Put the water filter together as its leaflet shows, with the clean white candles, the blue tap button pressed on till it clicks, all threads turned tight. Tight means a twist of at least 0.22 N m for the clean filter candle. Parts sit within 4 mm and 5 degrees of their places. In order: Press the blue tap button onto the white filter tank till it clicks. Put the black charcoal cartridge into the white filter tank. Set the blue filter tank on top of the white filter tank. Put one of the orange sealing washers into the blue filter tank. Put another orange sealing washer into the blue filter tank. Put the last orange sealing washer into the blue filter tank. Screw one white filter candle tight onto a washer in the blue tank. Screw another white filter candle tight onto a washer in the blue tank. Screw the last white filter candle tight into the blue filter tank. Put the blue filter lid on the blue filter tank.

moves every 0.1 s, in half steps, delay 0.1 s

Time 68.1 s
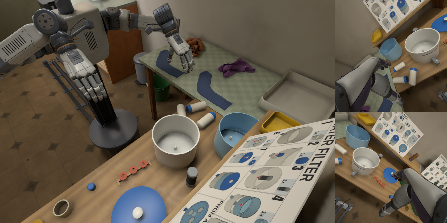C549 R431604370500600500569500427096t515488623i521606624m504606625r487607622l472604602e343587358 L508622427500600500431500573096t515512623i521394624m504394625r487393622l472396602e502615517

hold
R500496500 L500496500
R500488500e500488500 L500488500e500488500
R500476500e500474500 L500476500e500474500
R500464500e500464500 L500464500e500464500
R498456501e501458502 L500456500e501458497
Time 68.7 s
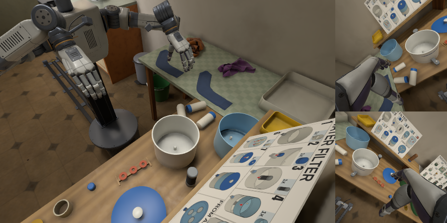C549 R431599370500600500569500427096t515488623i521606624m504606625r487607622l472604602e343582358 L508617427500600500431500572096t515512623i521394624m504394625r487393622l472396602e502610517

R500452500e503458501 L500452500e500458496
R500454500e503458501 L500454500e501458497
R500462500e500460500 L500462500e500462500
R500464500e500462500 L500464500e500462500
R500462500e500462500 L500460500e500460500
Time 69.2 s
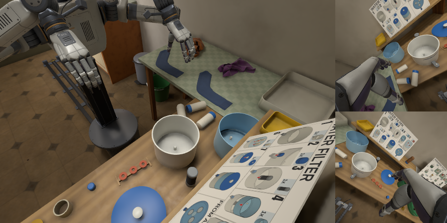C549 R431587370500600500569500427096t515488623i521606624m504606625r487607622l472604602e343571358 L508605427500600500431500573096t515512623i521394624m504394625r487393622l472396602e502599516

R500462500e500462500 L500462500e500462500
R500464500e500462500 L500464500e500462500
R500462500e500462500 L500462500e500462500
R500462500e500462500 L500462500e500462500
R500462500e500462500 L500462500e500462500
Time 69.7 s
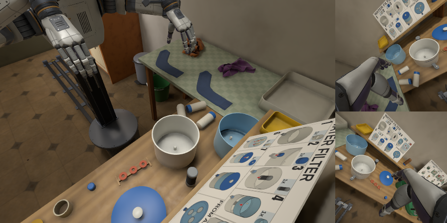C549 R431576370500600500569500427096t515488623i521606624m504606625r487607622l472604602e343560358 L508594427500600500431500572096t515512623i521394624m504394625r487393622l472396602e502588516

R500462500e500462500 L500462500e500462500
R500462500e500462500 L500462500e500462500
R500464500e500462500 L500462500e500462500
R500462500e500462500 L500462500e500462500
R500464500e500464500 L500464500e500464500
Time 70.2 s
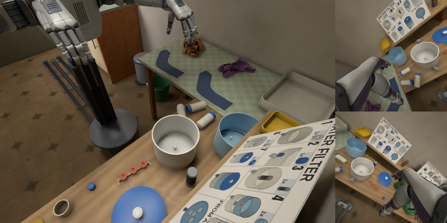C549 R431566370500600500569500427096t515488623i521606624m504606625r487607622l472604602e343550358 L508584427500600500431500572096t515512623i521394624m504394625r487393622l472396602e502577516

R500468500e500466500 L500468500e500466500
R500474500e499468498 L500474500e499468503
R500484500e499478498 L500484500e499478506
hold
hold
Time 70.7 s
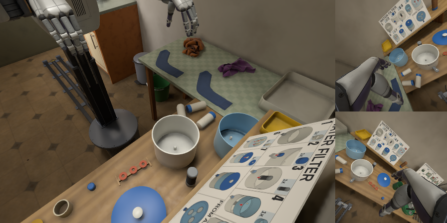C549 R431560370500600500569500427096t515488623i521606624m504606625r487607622l472604602e343543358 L508578427500600500431500572096t515512623i521394624m504394625r487393622l472396602e502571517

hold
hold
hold
hold
R499500503502500499500
R503504508506500499500 L500500500
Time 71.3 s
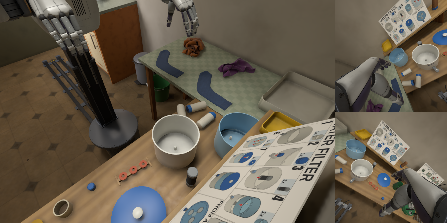C549 R431560370500600500569500427096t515488623i521606624m504606625r487607622l472604602e342543358 L508578427500600500431500572096t515512623i521394624m504394625r487393622l472396602e502571517

R503506512512500497500e496500500
R504508518518500496500e491496501
R505510523522502493500e488496500
R506510529528504492500e490500499
R505510535533504493500e487502499
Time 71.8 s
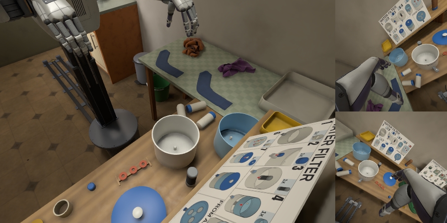C549 R433562376504599516568508428096t515488623i521606624m504606625r487607622l472604602e340543358 L508578427500600500431500572096t515512623i521394624m504394625r487393622l472396602e502571517

R507508541540506492500e486500500
R507504545546508490500e483504499
R507498550551510491500e483504499
R506492551559514492500e478502499
R507482552563518491500e477500500
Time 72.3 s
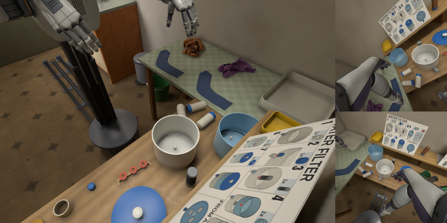C549 R435563389514583554564534431096t515488623i521606624m504606625r487607622l472604602e336544358 L508578427500600500431500572096t515512623i521394624m504394625r487393622l472396602e502571517

R507470550568520492500e477502500
R509460544575524495500e477504500
R511448536581528497500e472504501
R512440523585532501500e472506501
R513430509589534503500e471504502
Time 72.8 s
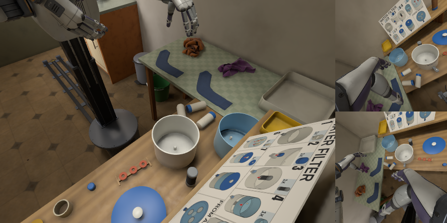C549 R438550403535530589553572455096t515488623i521606624m504606625r487607622l472604602e329545358 L508578427500600500431500572096t515512623i521394624m504394625r487393622l472396602e502571517

R515424490595536504500e471508502
R517422471599538507500e469506503
R519424451603540511500e472504504
R522428437608540515500e476504503
R531442436613538519500e489500502
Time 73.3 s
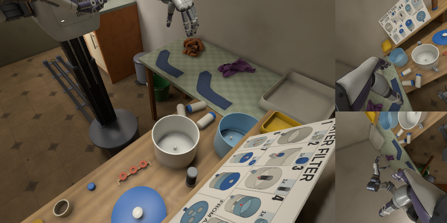C549 R444527395566457562541589518096t515488623i521606624m504606625r487607622l472604602e321546359 L508578427500600500431500572096t515512623i521394624m504394625r487393622l472396602e502571517

R547462447616536524500e503490501
R559488470610532528500e523480500
R567512494606528533500
R565534509598526535500
R558552513593528539500
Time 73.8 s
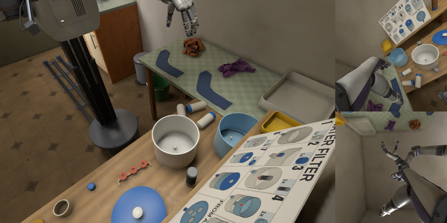C549 R459522382587454483539544581096t515488623i521606624m504606625r487607622l472604602e329540359 L508578427500600500431500572096t515512623i521394624m504394625r487393622l472396602e502571517

R545568515588530539500
R530576507587536537500e545470507
R515572493585542534500e537468510
R496562474587550530500e524466511
R478550457589558525500e509470511
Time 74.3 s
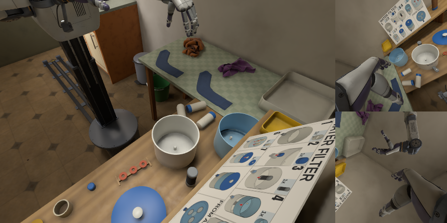C549 R468543381578519440562489577096t515488623i521606624m504606625r487607622l472604602e339532361 L508578427500600500431500572096t515512623i521394624m504394625r487393622l472396602e502571517

R463538445588564520500e499472510
R454528449585564515500e494478509
R447524457578564512500e490482506
R445522468570562510500e490482506
R447518479562558508500e490482506
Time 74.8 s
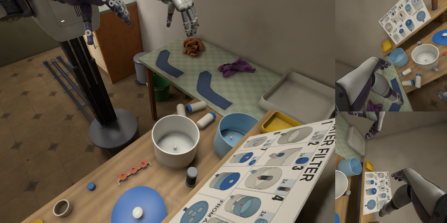C549 R454555368533578447593465507096t515488623i521606624m504606625r487607622l472604602e337527363 L508578427500600500431500572096t515512623i521394624m504394625r487393622l472396602e502571517

R449514490555554508500e493484507
R450512496549550510500e494486506
R453510501543546508500e494488506
R457506503536542508500
R461504506530536510500
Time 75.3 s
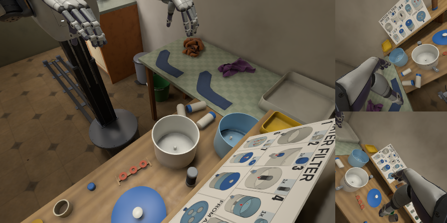C549 R440560367508598481584483448096t515488623i521606624m504606625r487607622l472604602e335523364 L508578427500600500431500572096t515512623i521394624m504394625r487393622l472396602e502571517

R469502507523528507500
R474502507519522504500
R480502506515518505500
R488500503509512504500
R495500503504506502500
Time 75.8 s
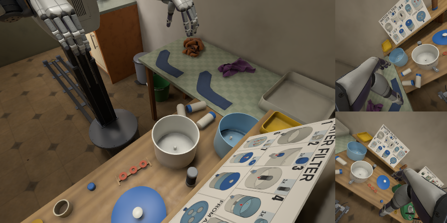C549 R432560370501600499570499428096t515488623i521606624m504606625r487607622l472604602e334523365 L508578427500600500431500572096t515512623i521394624m504394625r487393622l472396602e502571517

R498500501501502502500
hold
hold
B501500500
B508500500
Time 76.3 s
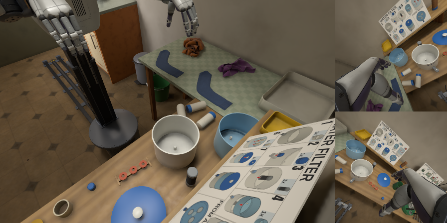C549 R431560370500600500569500427096t515488623i521606624m504606625r487607622l472604602e334522365 L508578427500600500431500572096t515512623i521394624m504394625r487393622l472396602e502571517

B520500500
B533499500
B544499500
B552499499
B558498499
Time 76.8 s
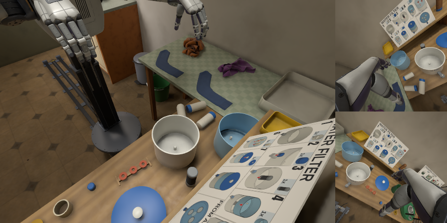C549 R444560356500600500569500427096t515488623i521606624m504606625r487607622l472604602e347522351 L521578413500600500431500573096t515512623i521394624m504394625r487393622l472396602e515571503

B562499500
B562499500
B562499499
B558499499
B551499500
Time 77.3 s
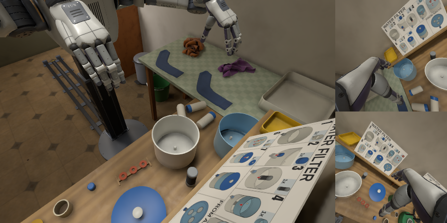C549 R467561330500600500568500427096t515488623i521606624m504606625r487607622l472604602e369522326 L544578388500600500431500573096t515512623i521394624m504394625r487393622l472396602e537571477

B543499500
B532499500
B521500500
B509500500
hold
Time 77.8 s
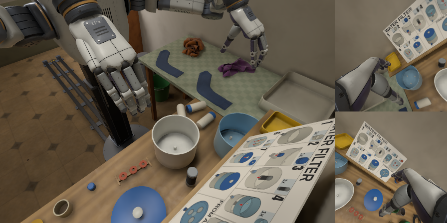C549 R478561318500600500569500427096t515488623i521606624m504606625r487607622l472604602e380522314 L555579375500600500431499573096t515512623i521394624m504394625r487393622l472396602e548571466

hold
hold
hold
hold
hold
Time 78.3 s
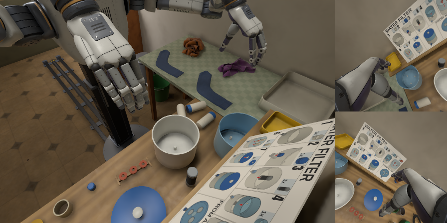C549 R477560319500600500568500427096t515488623i521606624m504606625r487607622l472604602e380522314 L554578376500600500431500573096t515512623i521394624m504394625r487393622l472396602e548571466

hold
hold
hold
Rr500499500
Ri501500500m501500500r500482501l500494503
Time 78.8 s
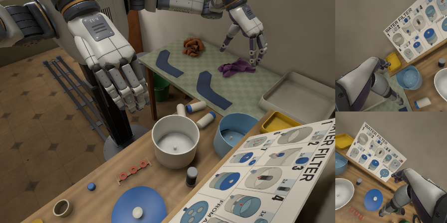C549 R477560319500600500568500427096t515488623i521606624m504606625r487607622l472604602e380522314 L554578376500600500431500573096t515512623i521394624m504394625r487393622l472396602e548571466

Ri502500500r501452490l503467507
Ri502500500m502500500r502438461l507441489
Rr502458450l507445460
Rr501485463l502472455
Rr501499482l501496471
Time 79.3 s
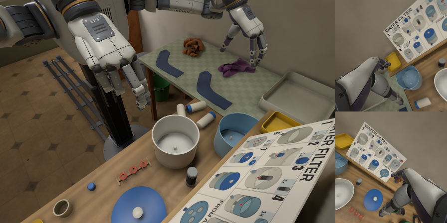C549 R477560319500600500568500427096t515488623i523606624m506606625r490540574l478537571e380522314 L554578376500600500431500573096t515512623i521394624m504394625r487393622l472396602e548571466

hold
R500502500t500504501i500494501m500495500r500500496l501500496 L500504500500502500500t500496501i500504501m500505500r500505500l500503502
R490520499498498501500t500512501i500485501m500488500r500500498 L490524499495518496500t500489501i500512501m500512500r500512500l500509505
R477544498498494501500t500512501i501486501m500488500l500500499 L480548498490538492500t500488501i500514501m500512500r500512500
R463568497498492504500t500513500i501489500m500488500 L471570499485554491500t500488500i500511500m500512500r500512500l501509504
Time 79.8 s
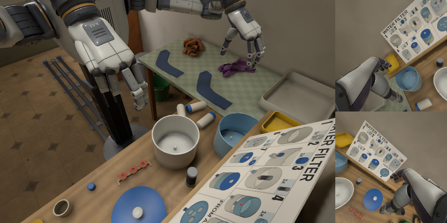C549 R475565319499600499570500429081t515498624i523592626m506596625r490540567l479539560e377525313 L552584376503600497442504582082t515502624i521406626m504404625r488404622l472403606e547575471

R455586495496490505500t500512500i500489500m500488500 L464582499480566491500t500488500i500511500m500512500r500512500l501510503
R450596496495488503500t500513500i500489500m500488500e451546490 L463588497480570494500t500488500i500511500m500512500r500512500l500510502
R448602497495486503500t500506500i500500499e446546493 L465592496479570497500t500487500i500511500m500512500r500512500l500513501
R449600494496486505500t500510499i500497499m500496499r500500499l500500499e450548496 L467590497478570499500t500489500i500512500m500512500r500512500l500512500
R449600494496488505500t500502500i500496500m500497500l501500500e451552498 L470590497478570502500t500491500i500505500m500505500r500505500l500509500
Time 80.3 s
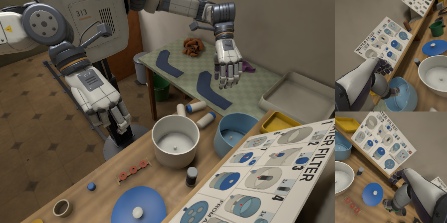C549 R461591318496600495578500437053t515514624i524582625m506581625r490540566l478539560e364538311 L542607374499597477503523597045t515483624i521424626m504423625r488423622l473422609e542586488

R449600494493488504500t500499500i500498500m500499500e453554501 L472590496477568505500t500498500i500505500m500505500r500505500l500504500
R450600496493488504500t501514498i499493500m500491499r500500499l500500499e453548504 L471590495476566508500t500497500l500502500
R450600496495488503500t500503500i500498500m500498500r500500501l500501500e453546508 L471588492479568511500t500495499i500505499
R447600495495488503500t501515498i499491499m500493499r500500498l500500498e455546512 L471590492481570512500t500498500i500501500
R446602493495488503500t499494501i500502500m500503501r500500501l500500501 L470590490482570513500
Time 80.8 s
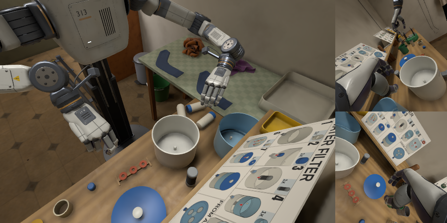C549 R447618316493599488584500446036t516523624i523574625m506575625r490540566l479539559e351551312 L533631373472590466556543570033t515477624i521430625m504428625r488428622l473426609e536602480

R447600495495486503500t499493501 L470588490483568515500
R447602495495486503500r500500501 L473574491490558514500
R447600495495488503500 L480552494495542510500
R446602496493488504500 L488532496497528507500
R447600498492488503500 L494518499499516503500
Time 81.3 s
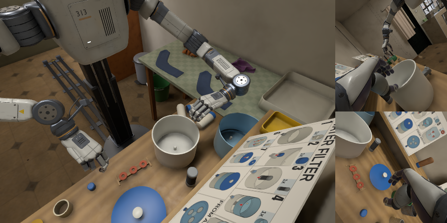C549 R433646314491598482590500457046t515517625i523577625m506578625r490540566l478539560e341562316 L526648371448582476575557534034t515478624i521429626m504428625r488428622l472426609e531609456

R447602498494488501500e476536515 L498508501500508500500
R447602495494488501500e482538513
R450596496494488501500
R453590496494488501500
R463570497496490500500
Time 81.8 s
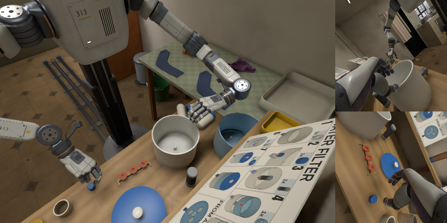C549 R418673313492597475595500468046t515516625i523577625m506578625r490540566l478539560e338571319 L526649371447582478576557531034t515478624i521429626m504428625r488428622l472426609e531609453

R475548497497494499500
R485528498498496501500 L500500500
R493516500498498501500
R497506499
hold
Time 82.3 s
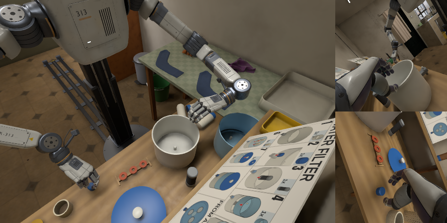C549 R414681313492596473596500471046t515516625i523577625m506578625r490540566l478539560e339574319 L526649371447582478576557531034t515478624i521429626m504428625r488428622l472426609e531609453

R500500500
hold
L500502500t500496500i500505500m500504500r500504500l500503500
R500512500 L499514498t500495500i500506500m500505500r500505500l500505500
R499526498 L501532497t500495500i500506500m500505500r500505500
R501532497 L501540497t500495500i500506500m500505500r500505500l500505500
R501532497 L500542500t500495500i500506500m500505500r500505500l500505500
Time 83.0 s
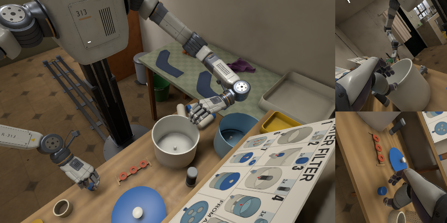C549 R414685313492596473596500471046t515516625i523577625m506578625r490540566l478539560e341577319 L526654371447582478576557531023t515473624i521435626m504434625r488433622l472431609e529610451

R500530500 L500536500t500496500i500507500m500505500r500505500l500505500
R498528501e517514494 L498530501t500496500i500507500m500505500r500505500l500506500
R500518500 L500520500t500495500i500507500m500505500r500505500l500506500
L500514500t500495500i500502499m500505500r500505500l500506500
Lt500495500m500505500r500505500l500506500
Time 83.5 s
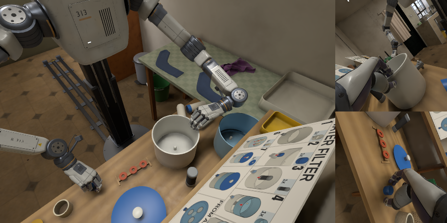C549 R414691312492596473596500471046t515516625i523577625m506578625r490540566l478539560e344580318 L526661371447582478576558531009t515466625i521443627m504442626r488441622l472440610e527612447

Lt499500500m500506500r500505500l500501500
Lm500506500r500505500
Lt500490497i500506499m500501499r500502499l501504499
Rt500506500i500497500m500496500 Lt502481494i499510497m500501498r500503499l500504499
R500500500t500507500i500496500m500495500 Lt503474489i499514494m500503496r501504498
